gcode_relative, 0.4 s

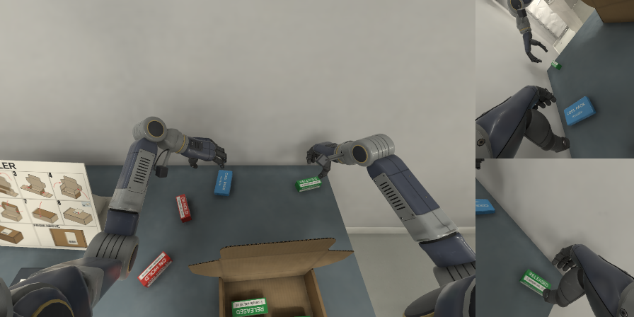R 539 -271 127, 0 0 -100, 96 27 0, 52, tips 15 13 124, 21 80 125, 4 81 125, -12 81 122, -27 83 109. L 545 101 134, 25 -7 -96, -2 100 -8, 78, tips 15 0 124, 21 -93 125, 3 -94 126, -12 -94 122, -27 -93 108. Base. Head 0 50. Camera 111 -1 689, 64 0 -77, 0 -100 0

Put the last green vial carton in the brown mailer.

T1 G91 G1 X0.2 Y-0.4 Z-0.2 A0.0 B0.0 C0.0 S52.7
T2 G91 G1 X2.2 Y-41.5 Z-17.0 A4.1 B-0.2 C-14.1 S78.0
